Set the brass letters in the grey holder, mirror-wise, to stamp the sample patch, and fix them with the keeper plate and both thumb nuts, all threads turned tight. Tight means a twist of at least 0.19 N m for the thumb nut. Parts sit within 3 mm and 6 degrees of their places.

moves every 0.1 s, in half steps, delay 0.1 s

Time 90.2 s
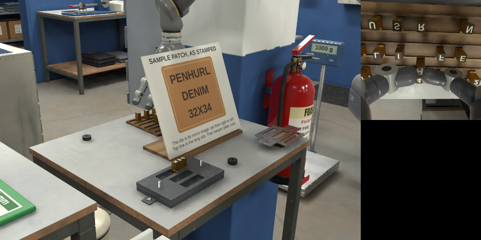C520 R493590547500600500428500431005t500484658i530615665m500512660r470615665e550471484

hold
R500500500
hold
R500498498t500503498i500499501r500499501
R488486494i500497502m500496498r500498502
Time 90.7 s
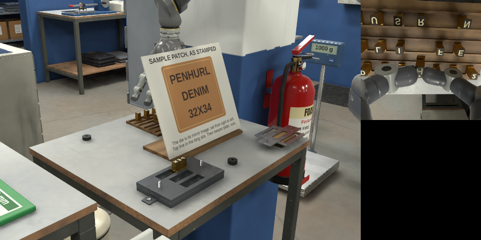C520 R492589547500600500428500431005t500484658i530615665m500512660r470615665e550471484

R474478489i500495503
R455482474502500500500i500495503r500499500
R440494458r500501499
R430502444502498502500i500498502
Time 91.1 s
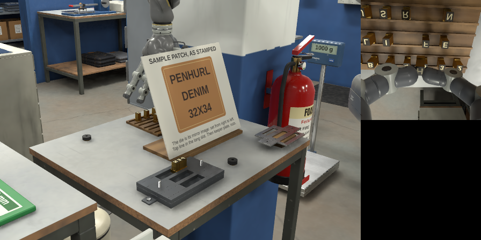C520 R483586542500600501428500431004t500484658i530610668m500512660r470611668e546472480

R424506439504498502500
R422504435
R423506431502500502500
R429506428504498502500
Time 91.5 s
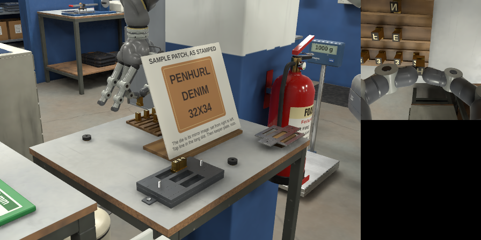C520 R466587528499600503428501430004t500484658i530609669m500512660r470612668e538475473

R433504426504498502500
R437504420
R445504416502498502500e474506449
R457502409502498504500
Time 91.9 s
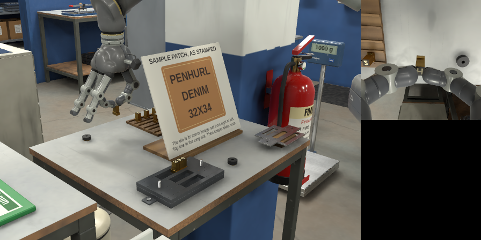C520 R452588510498600505429502429004t500484658i530608669m500512660r470612668e531478463

R467500403502498504500
R485498402
R498498400502500502500
R512496399504500502500
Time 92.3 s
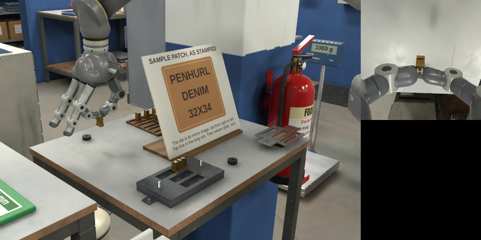C520 R447588488496600507430502429004t500484658i530608669m500512660r470612668e530472450

R526494401
R539494409502498500500
R551496414502498500500
R563494422502498502500
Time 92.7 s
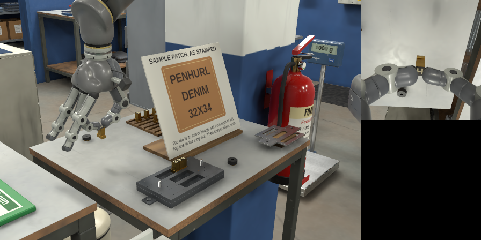C520 R455587468495599509430503429004t500484658i530608669m500512660r470612668e535461438

R572490429
R582490441502498500500
R588490453
R593492463502500500500
